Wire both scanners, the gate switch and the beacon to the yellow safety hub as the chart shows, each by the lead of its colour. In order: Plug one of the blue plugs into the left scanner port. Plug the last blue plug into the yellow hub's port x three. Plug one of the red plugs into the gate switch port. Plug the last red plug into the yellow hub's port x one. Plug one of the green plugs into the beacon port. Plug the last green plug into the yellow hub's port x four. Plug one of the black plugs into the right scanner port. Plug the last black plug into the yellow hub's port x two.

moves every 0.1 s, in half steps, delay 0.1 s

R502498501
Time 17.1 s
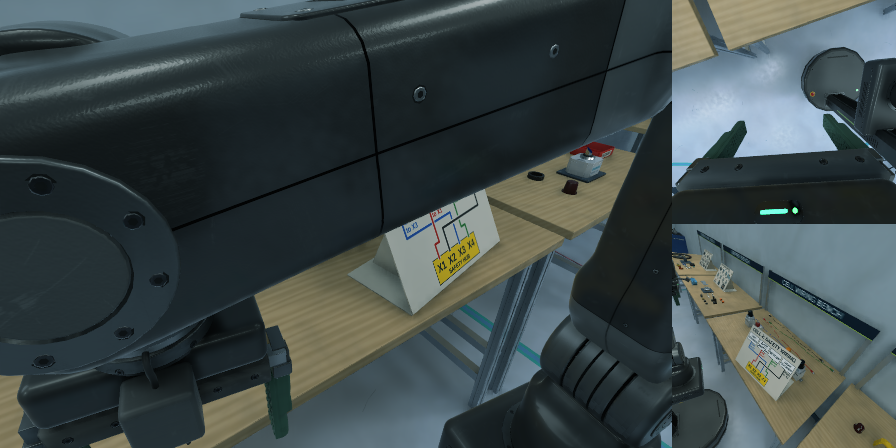C530 R475569286500600500592500540110e560481310

R502494501
R502480501e500482500
R501464503e500464500
R501452503e500456500
R503450502e502458501
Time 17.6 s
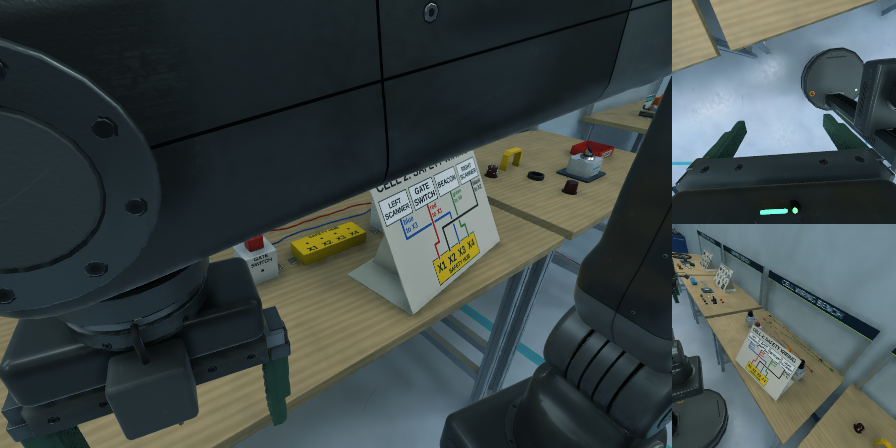C530 R475560286500600500592500540110e560475310

R502452501e502458501
R502458501e500458500
R501464503e498458499
R502474504e497462498
R503488502
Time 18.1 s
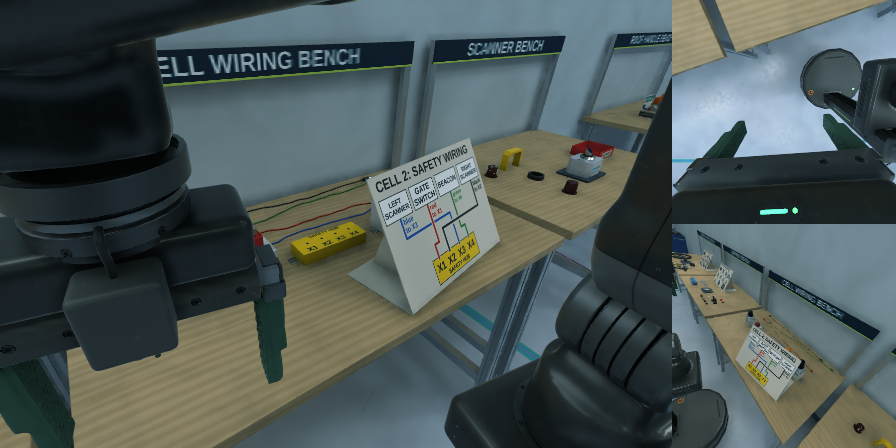C530 R475551286500600500592500540110e560464310

hold
R502498501
hold
hold
E497503
E482518
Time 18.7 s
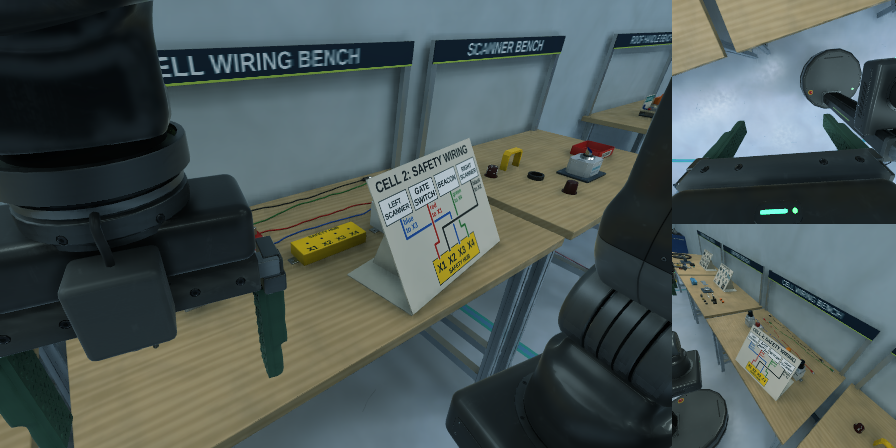C530 R475551286500600500592500540110e560464310

E464537
E456545
E466535
hold
hold
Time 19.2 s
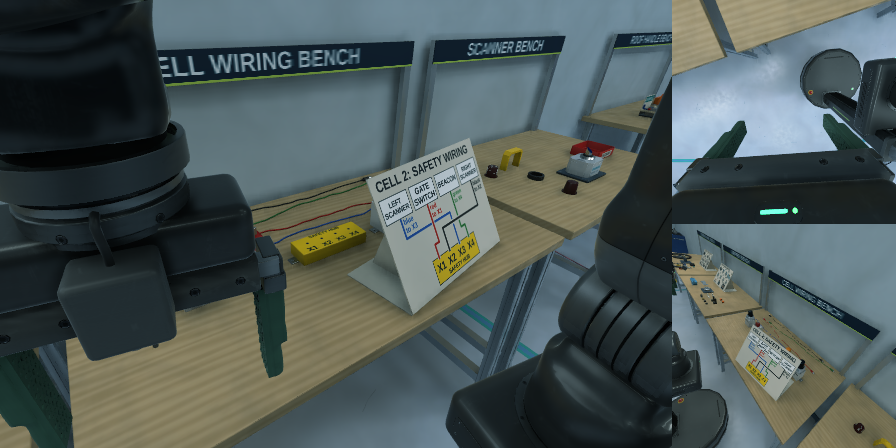C530 R475551286500600500592500540110e560464310

hold
hold
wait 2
R497500516
R492502532502502501500
R488506556502504501500
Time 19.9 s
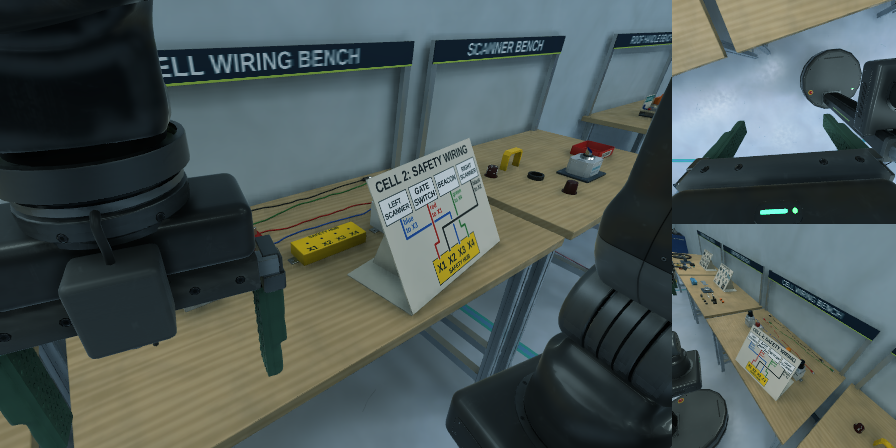C530 R474551288500600500592500540110e559464310

R482508578502504501500
R479508600504506502500
R478510613505506502500
R479512620505506502500
R481512621505508502500
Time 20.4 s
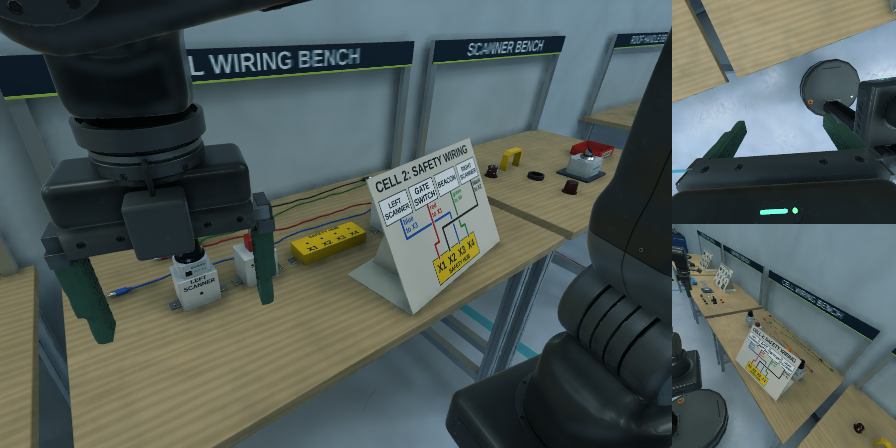C530 R469554312499600503593500536110e556464315

R483510620505508502500
R485510621505506502500
R487510621506506501500
R491512621508506501500
R494512620507508503500
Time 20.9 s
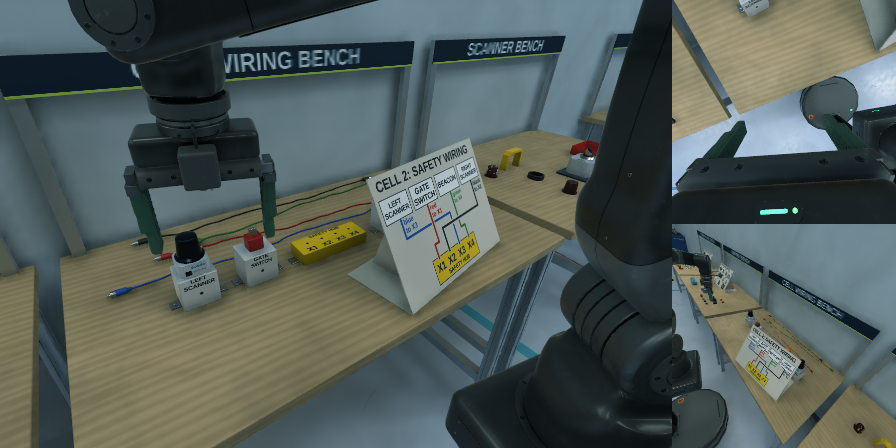C530 R465557347498600508596499529110e550466322

R496510621505508502500
R496510621505506502500
R497510619505506502500
R500508607506506501500
R501508590506506501500
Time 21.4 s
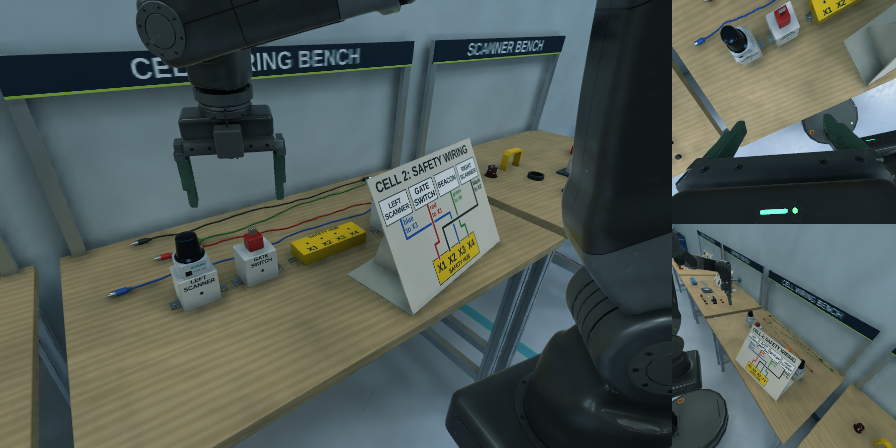C530 R464560376497599512597500523110e542469332

R502506563
R503502541
R503500519
R502498505
hold
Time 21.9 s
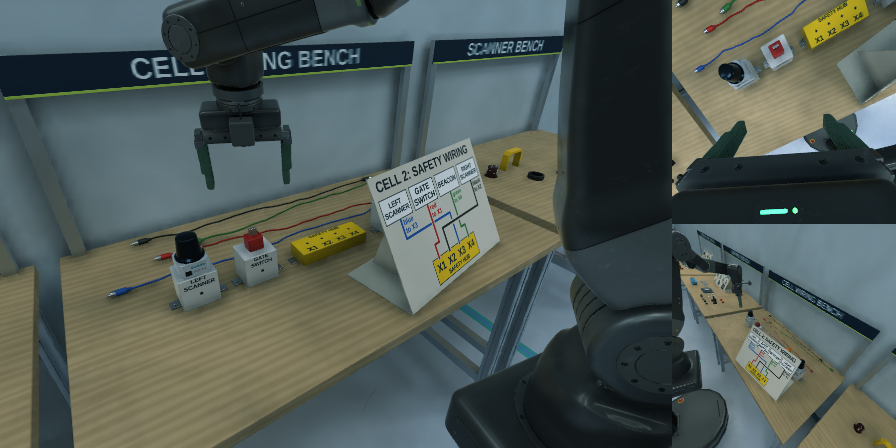C530 R464561389497599514598500521110e539471336

hold
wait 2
R505498498
hold
R505496498
hold
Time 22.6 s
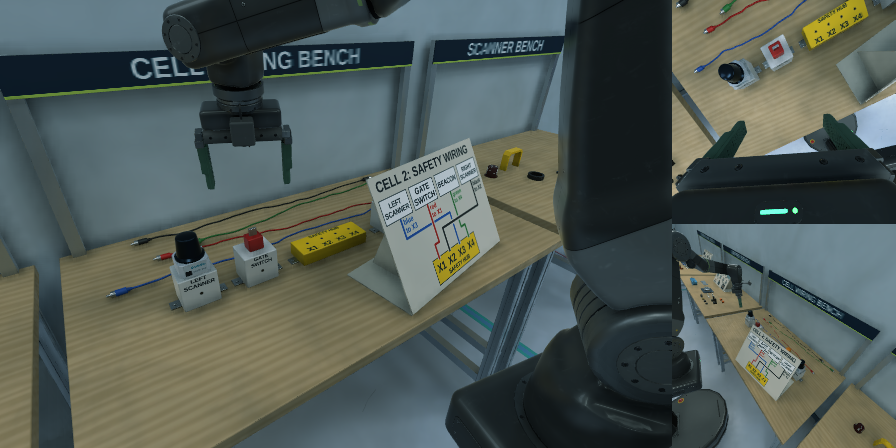C530 R464561389497599514598500521110e540470336

hold
hold
B503499502
B513496508
B526491517
R501502507 B539487525
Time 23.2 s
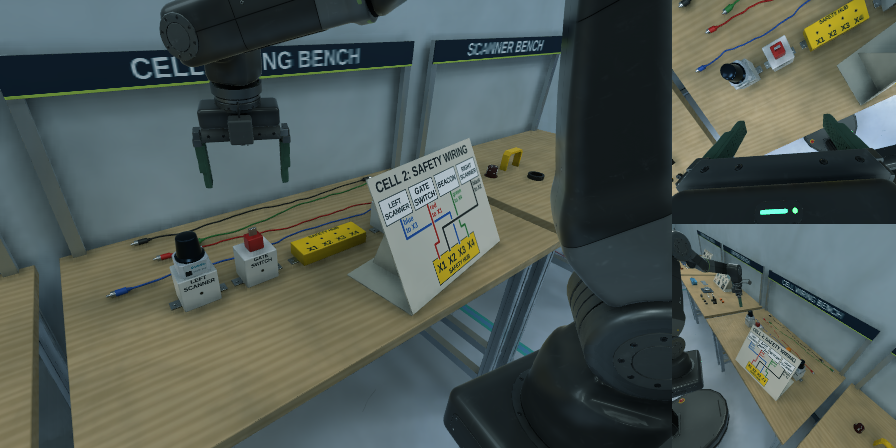C530 R461561391496599514597500525110e539470340

B549484531
B556483535
B558482537
B556483536
B550484532
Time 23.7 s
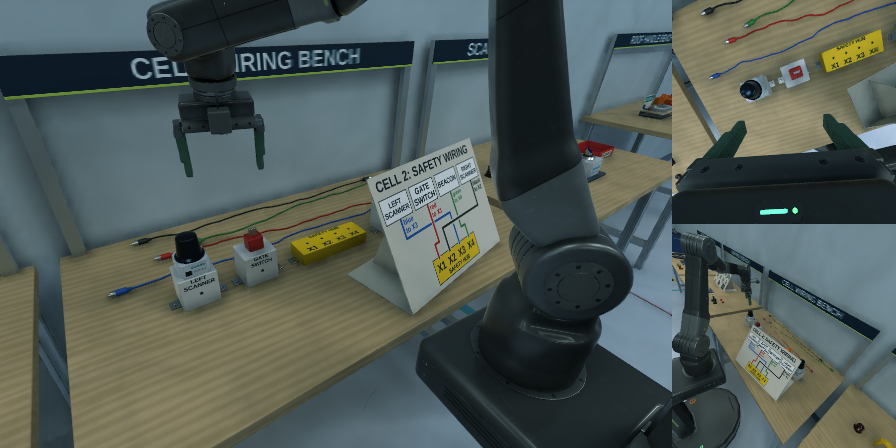C530 R446561406495599513593500537110e531470364

B541487526
B529490519
B516495511
hold
hold
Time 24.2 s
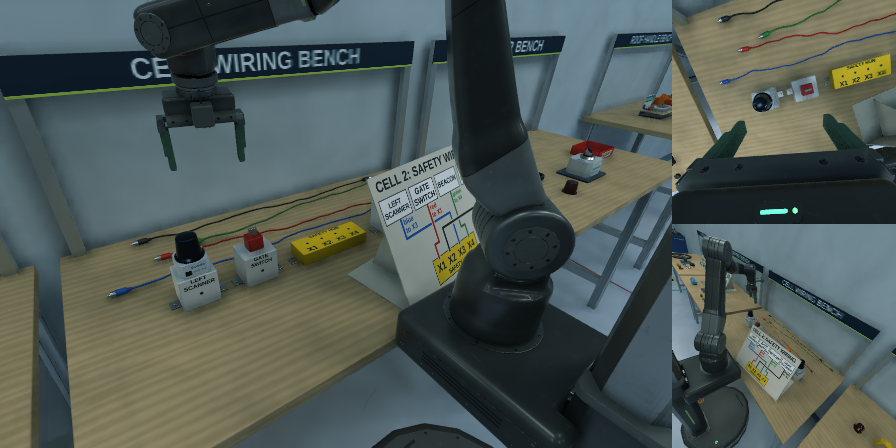C530 R440561410494599513591500542110e526470374

hold
hold
hold
hold
hold
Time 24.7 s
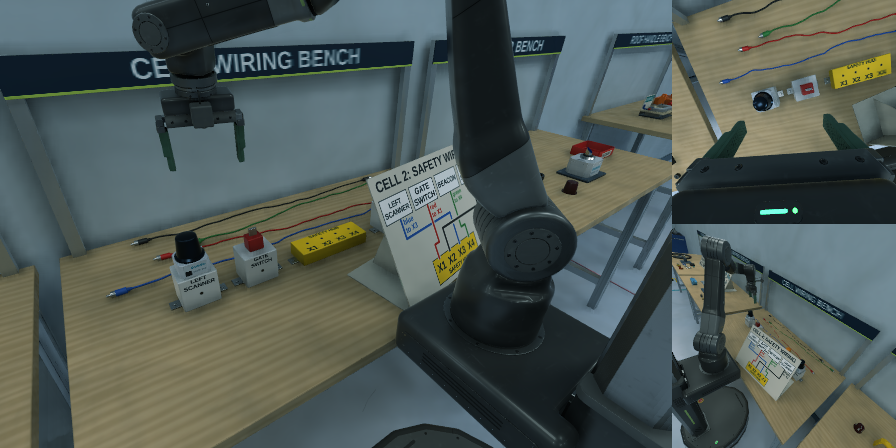C530 R440561410494599513591500542110e526470374

R516498505497494500500
R530498513496484499493
R552498521491472498500
R570500527487462500486
R585500533486456499500
R593500536484452498494
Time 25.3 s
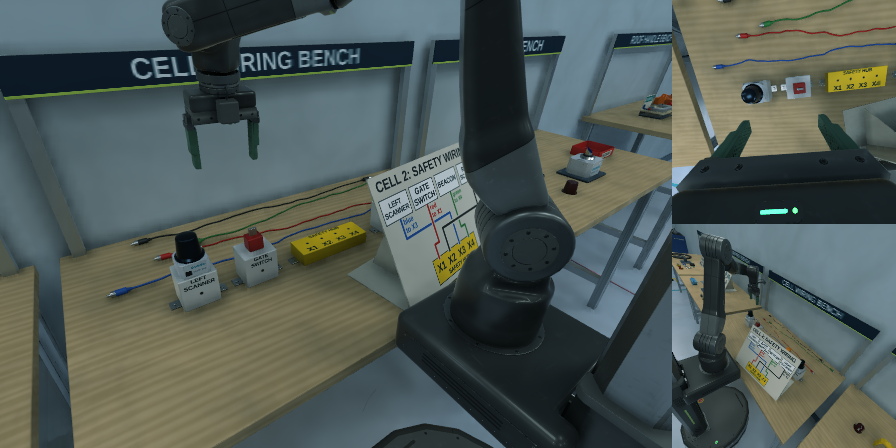C530 R453561415492600504579504562096e536467377

R594500538482448497500
R596498539482448497493
R597498540482448497500
R600500540482446497493
R602500541482444497500
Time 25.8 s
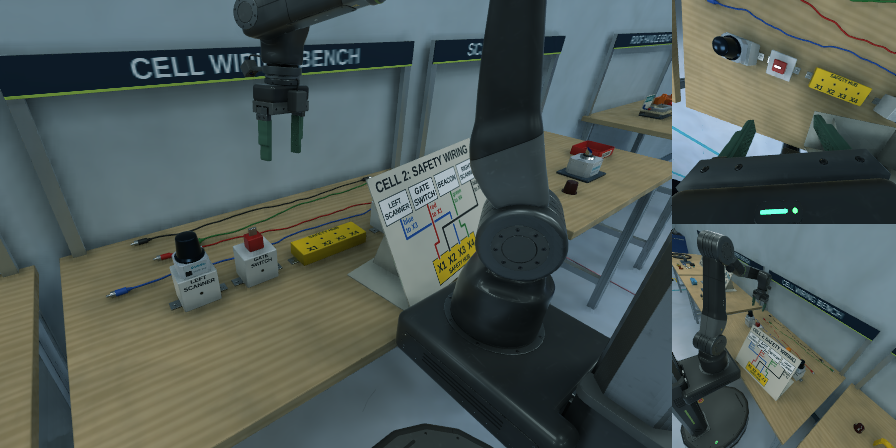C530 R478561425497599485541515590076e546464381

R603500542482444497493
R607498544482444497500
R609498544482442497492
R611500545481442496500
R611500548481440496492
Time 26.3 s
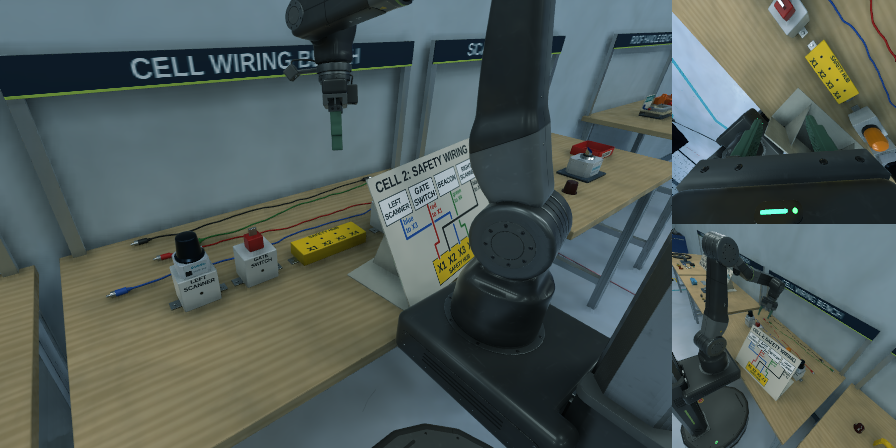C530 R506561436510595469491531595061e550465387

R613498549481440496500
R613498549482440497495
R602500544482446497500
R587500537485454496500
R561498528491466496500
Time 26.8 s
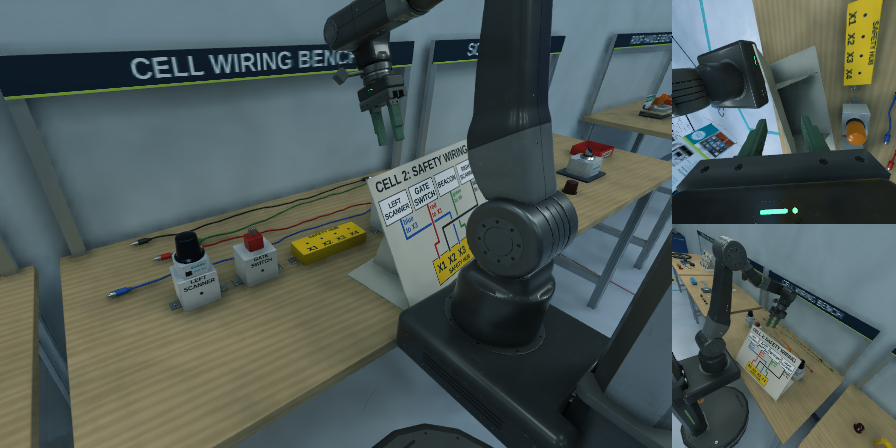C530 R535561448529588463448547571048e551466395

R540498517495478496500
R520500507
R506500502501496498503
hold
hold
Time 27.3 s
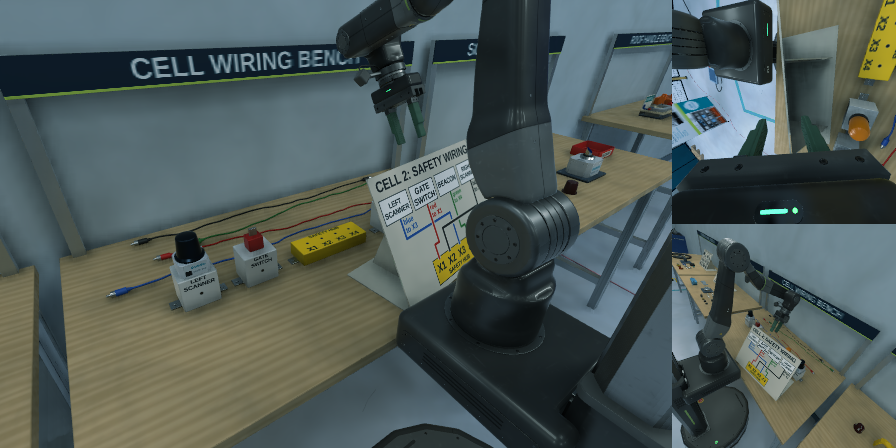C530 R542561451535587465439550561048e551466397

R501498498
R501498498500500500495
hold
hold
R501500498500500500505
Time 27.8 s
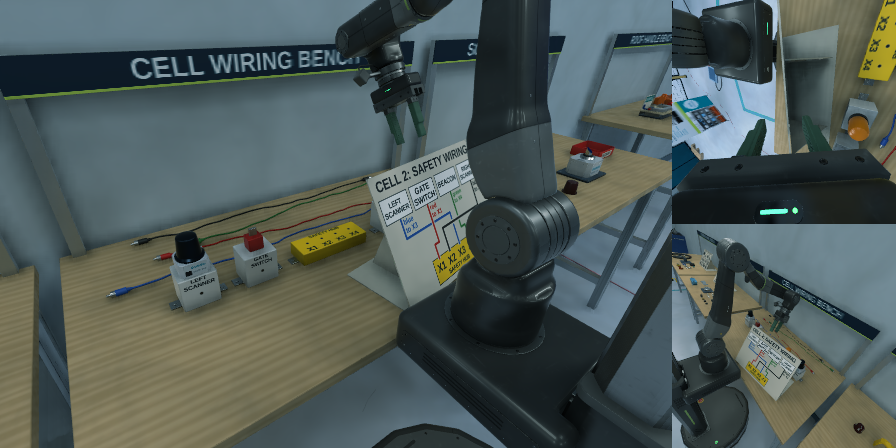C530 R542561451535587465439550561046e551466397

hold
R500500497
hold
R500500497
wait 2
R504514495500500500503
R510532490500500500493
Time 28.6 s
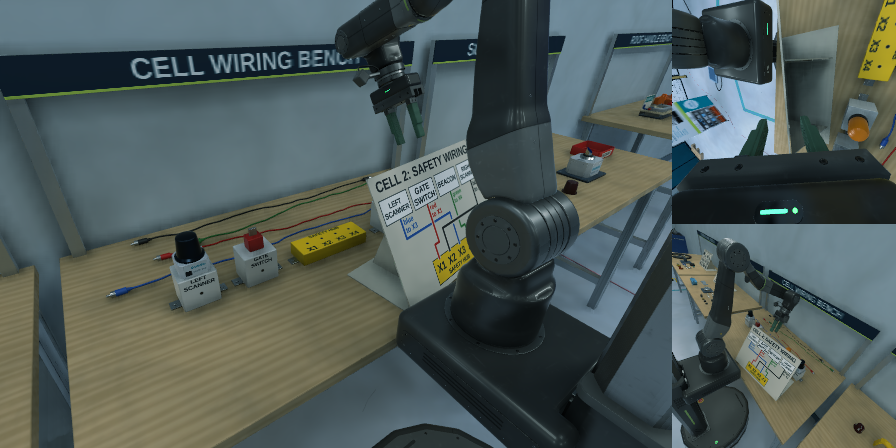C530 R542563451535587465439550561046e551466397

R516552485
R521564478500500500487
R520556480
R515538484
R507518490
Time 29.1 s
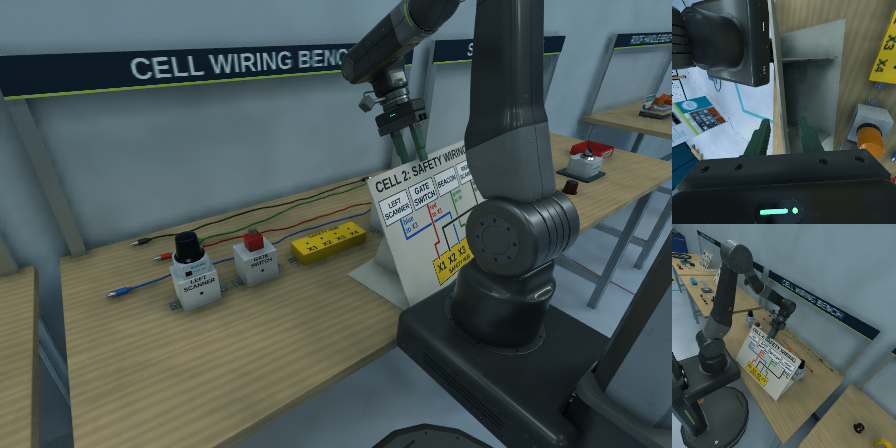C530 R546576447535586464439550561036e549468400

R504504495
hold
R501498498502500501464
hold
hold
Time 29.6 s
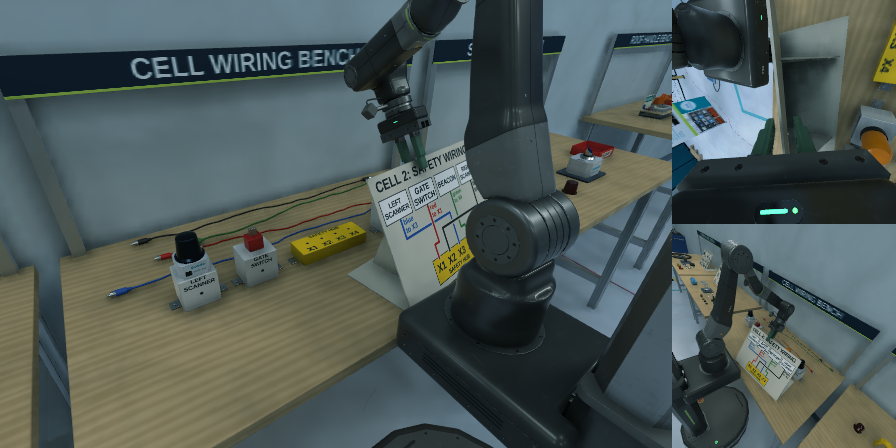C530 R547577446535587465439550561005e550467399

hold
hold
R500500500500500500500
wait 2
R505500494500504500500
R510500490500508500500
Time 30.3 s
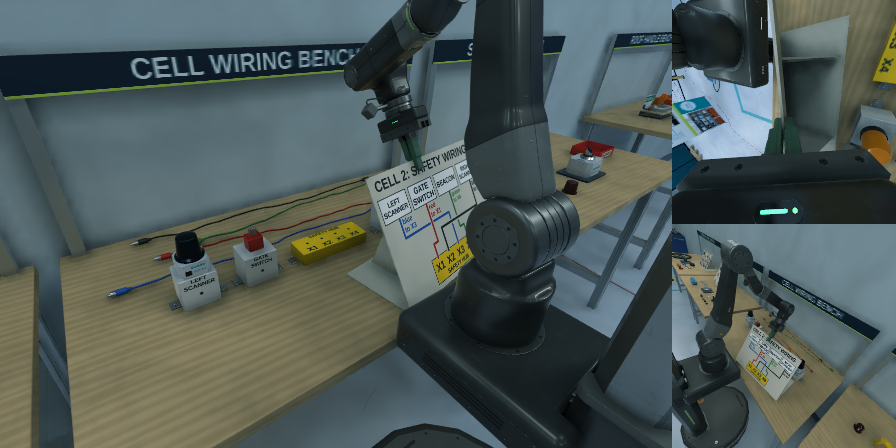C530 R547577446535587464439550562003e550467399

R515500486500512500500
R518500483500512500500
R516500482500512500500
R516500482500512500500
R514500485500512500500
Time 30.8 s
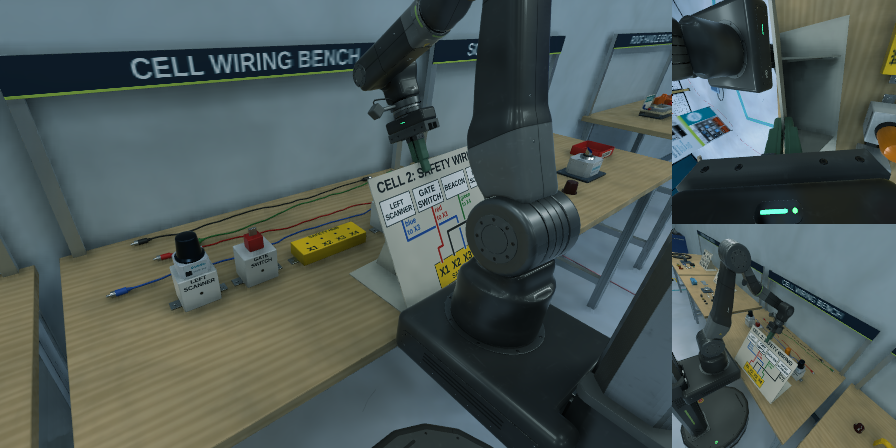C530 R551577442531587461446550568003e553466398

R514500488500510500500
R508500493500506500500
hold
R500500497
hold
R500500497500502500533
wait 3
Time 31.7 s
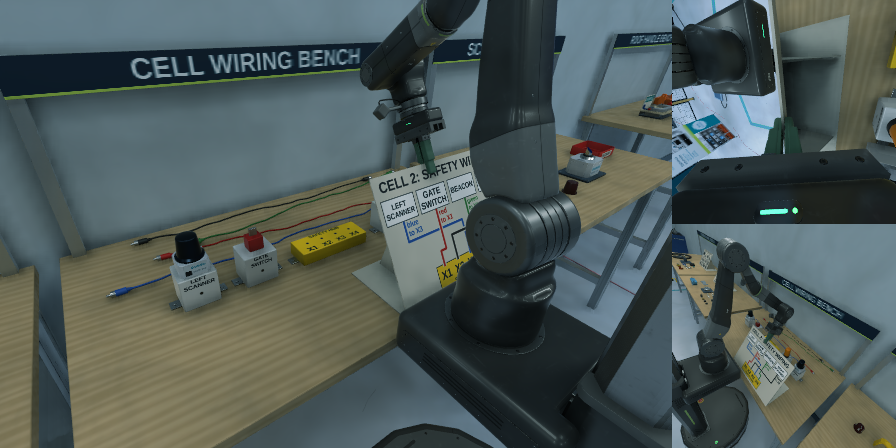C530 R553577441529587460449550570003e554466397

hold
hold
hold
hold
R493486502
R482470507
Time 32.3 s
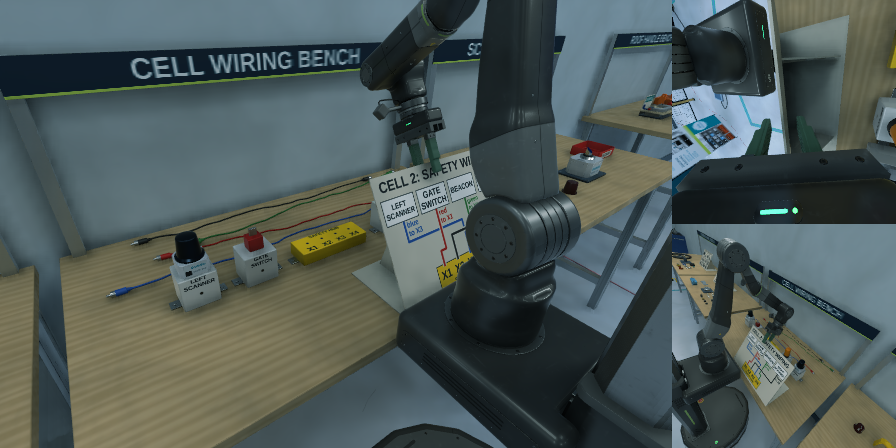C530 R552576441529587459450550571036e554466397

R463452510500500503500
R440442510501500506500
R412448504502500507500
R388464497503502510500
R377486488504502511500
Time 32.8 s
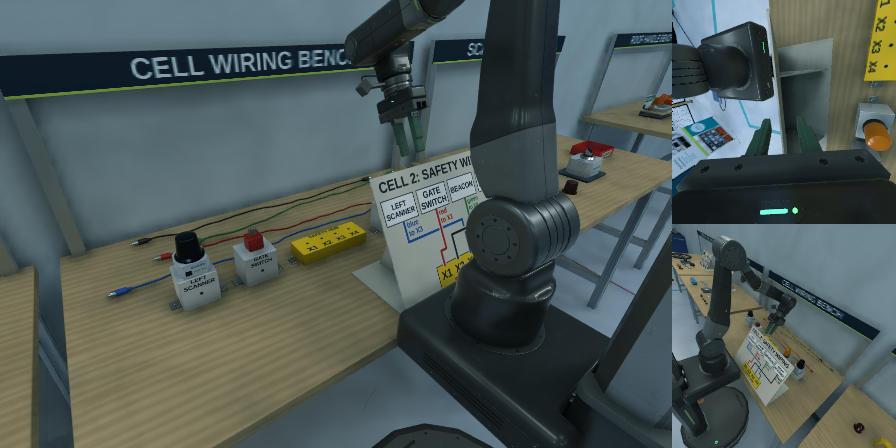C530 R533564443525589461448546572036e551465393

R374504481504502511500
R375518477505502514500
R376526475505504514500
R377530474505504514500
R377532474505502514500
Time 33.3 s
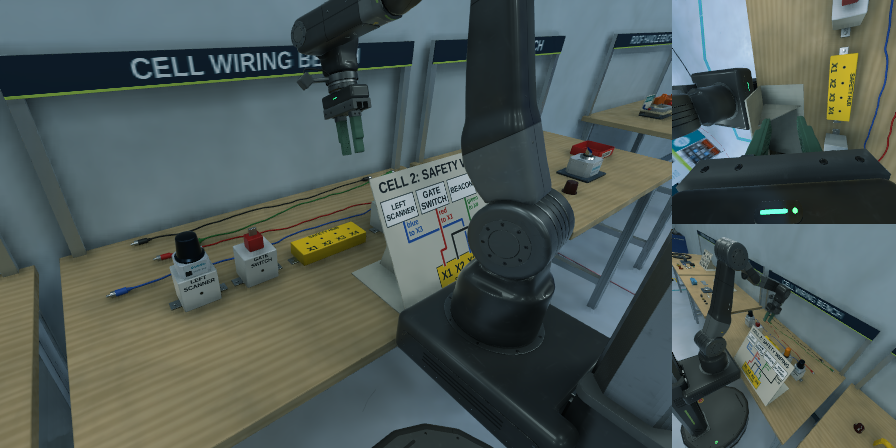C530 R502567439516592465445538574036e540468394

R379536475505502514500
R380538473505502514503
R380540473505502514500
R382540475505502514500
R382542475506504515500
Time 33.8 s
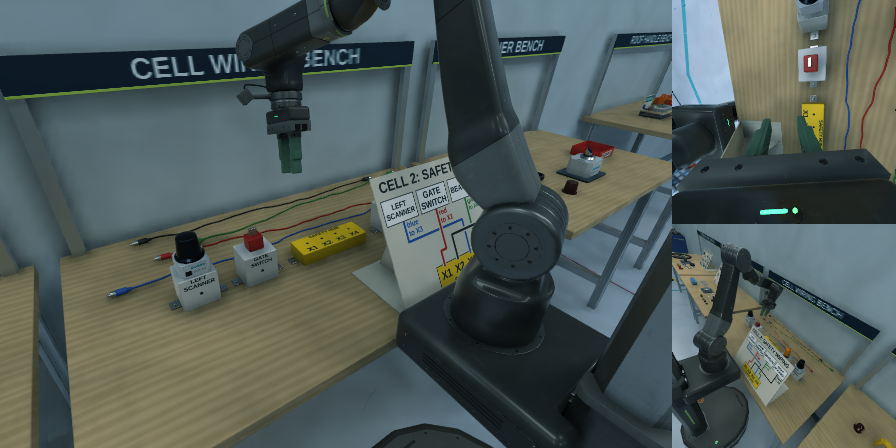C530 R466578432504595469442528577036e523475396

R382544475506504515503
R383544476505502514496
R383546476505502514500
R385548474505502514500
R387550471505502514500
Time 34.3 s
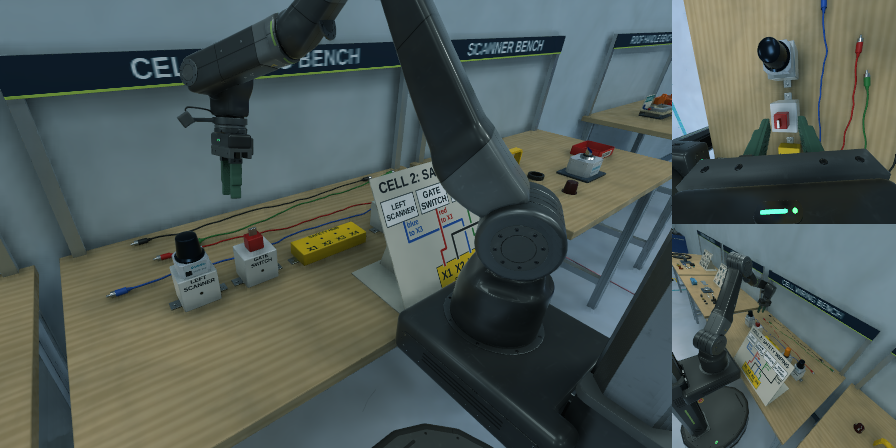C530 R437589426494596473441518579035e505487395

R390554471506502512500
R391556469506502512500
R393558466505502514500
R396562463505502514500
R401566459503502512500
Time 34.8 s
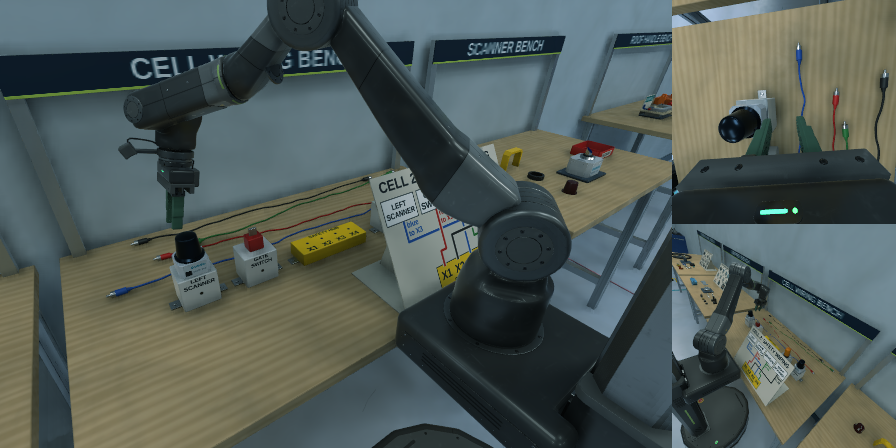C530 R407604417484596478441509580035e487503392

R405568457504502511500
R417564461504502511500
R429556465503502510500
R451542476502502507500
R469528485
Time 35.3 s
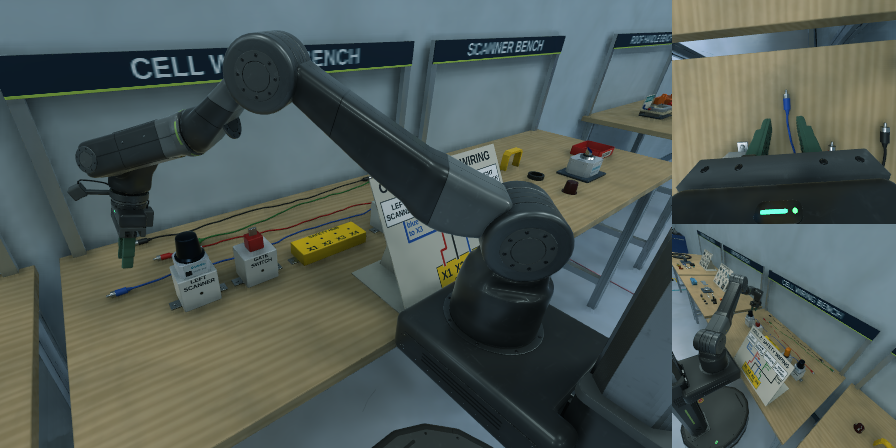C530 R384620407477595481441502581035e474522387

R486512492500500503500
R498502499500500503500
hold
hold
hold
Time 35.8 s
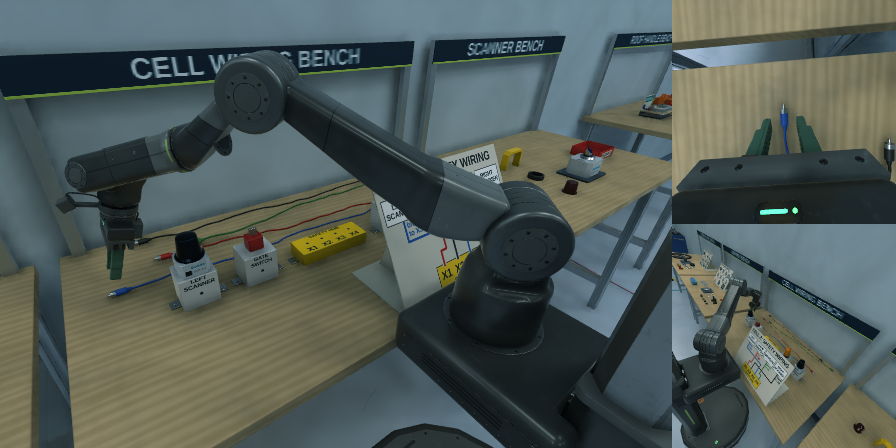C530 R381623406475595482441500581035e473524386

hold
hold
R503496502
hold
R503496500
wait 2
R503512500500500500497
R503528500500500500492
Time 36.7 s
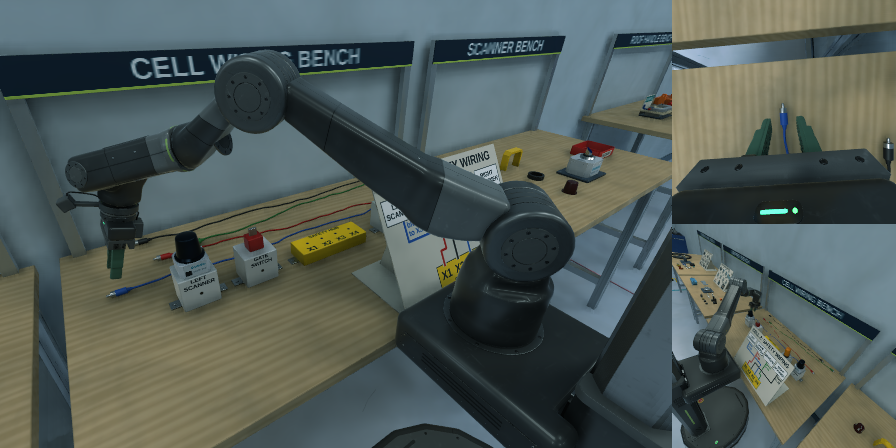C530 R381623406475595482441500581035e473524386

R504542498
R504546498499502502489
R504542498
R504532501
R503520500
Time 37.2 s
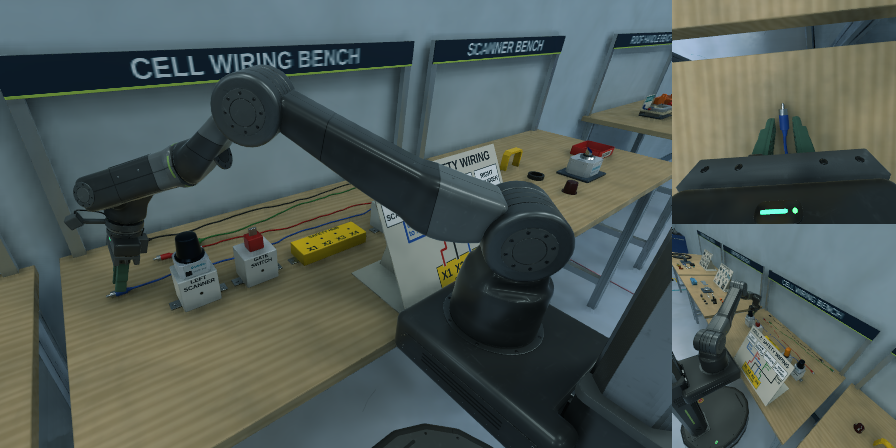C530 R381634406475595482442500582024e470530387

R503508500
hold
hold
R503498500500500500476
hold
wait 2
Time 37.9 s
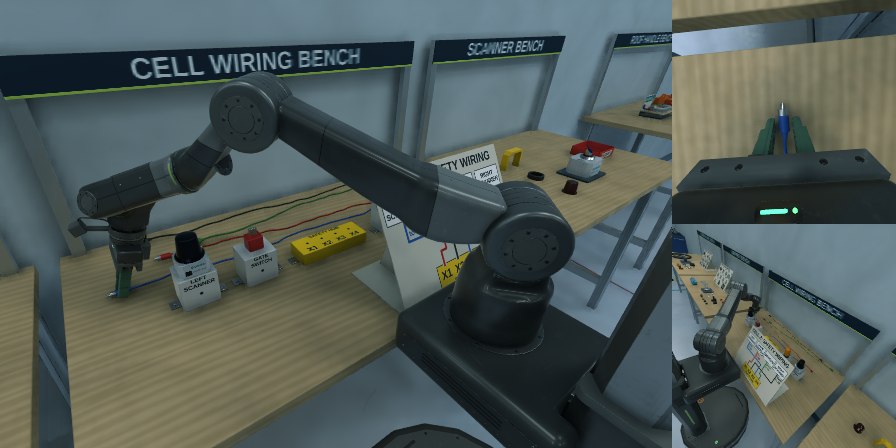C530 R381636406475595482442500582023e470531387

hold
hold
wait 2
R508482503
R514464508
R530440520
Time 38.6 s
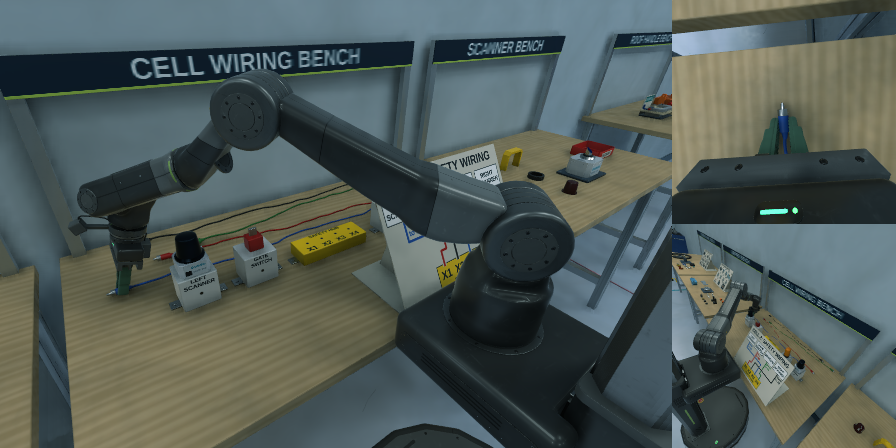C530 R382633407475595482442500582013e471528387

R547426530500502497500
R567418540
R584420545498504496500
R598426543497508498500
R609436538496512499500
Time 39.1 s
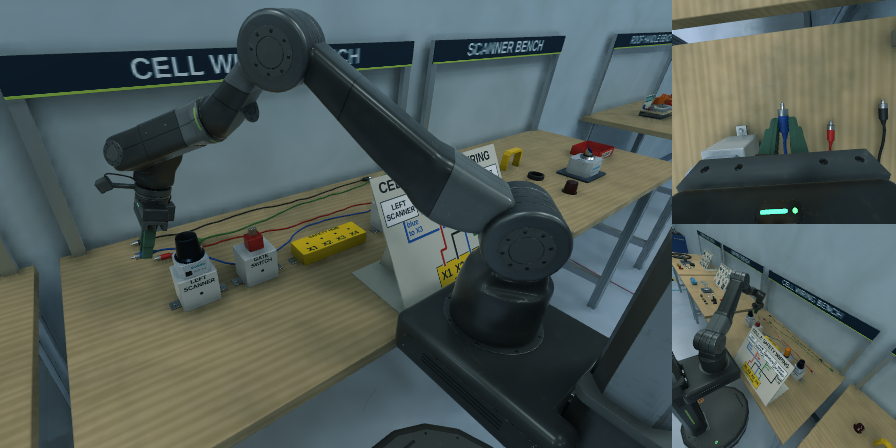C530 R404611418475595481446502584013e485506392

R617448530493516500500
R621458518490520500500
R623470502486526502500
R623482482482534504500
R609496457476544505500
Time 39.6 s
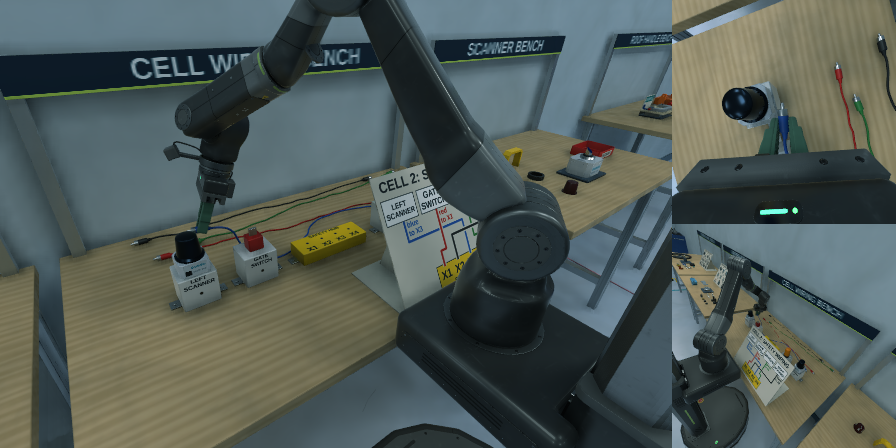C530 R433603419468592477465511593013e507484394

R592508436471550506500
R566518427468554506500
R544524428465556507500
R521528431465554507500
R505530439465554507500
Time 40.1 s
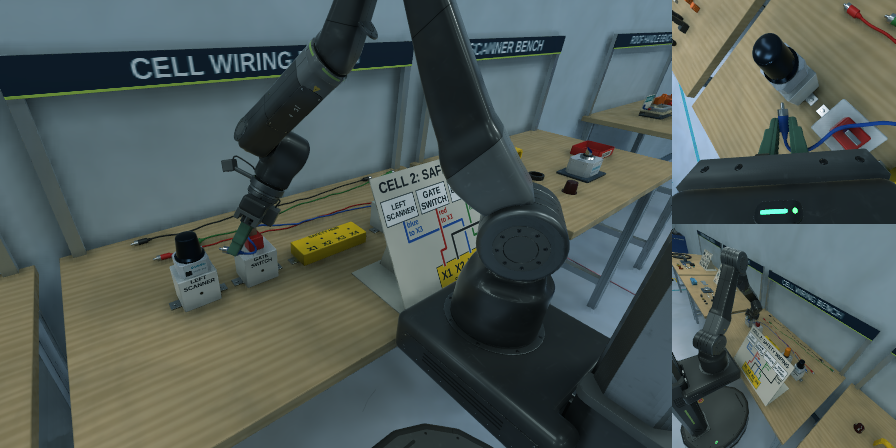C530 R448609401449582473512538592013e516478391

R492534447466554505500
R482536457468552506500
R472540467470548507500
R465542477471546506500
R461546486474542505500
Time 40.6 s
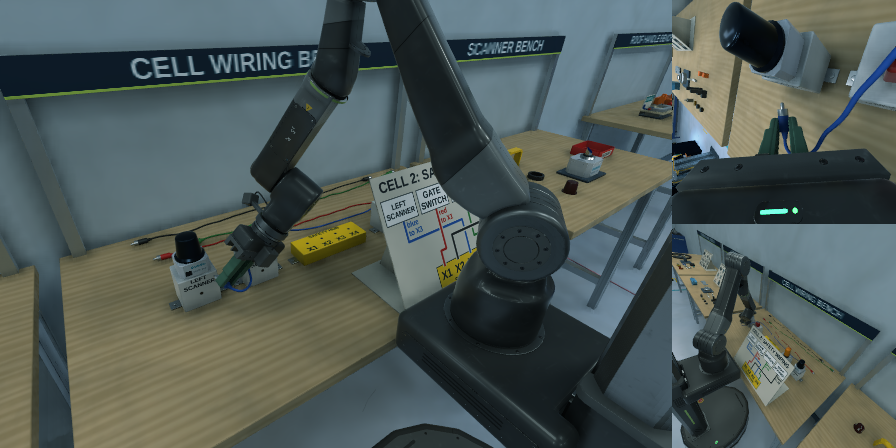C530 R441621390433571481550563559013e506486394

R459548495478538506500
R466542502484530505500
R475528504489518504500
R488512503495508504500
R497502500
